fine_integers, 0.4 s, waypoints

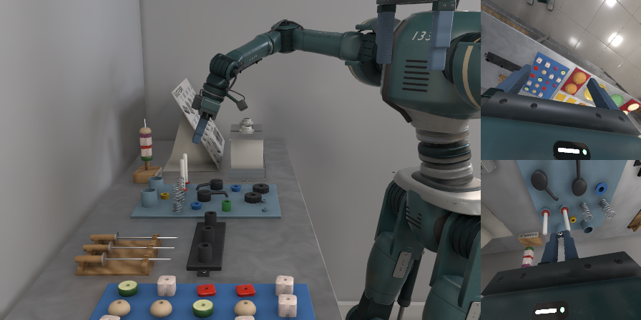R 525 -340 1037, 36 -7 -93, 19 98 0, 13. L 351 348 1294, 0 0 -100, 0 100 0, 110. Base. Camera 763 942 1341, -26 -93 -27, -96 27 0
52482,-34037,103676,2616,27514,-549,1262,35129,34762,129422,-37,31416,-43,11000,0,0,0

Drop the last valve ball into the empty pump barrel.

40671,-42844,106451,2639,27641,-529,972,35124,34763,129419,-39,31412,-33,11000,11,7,1
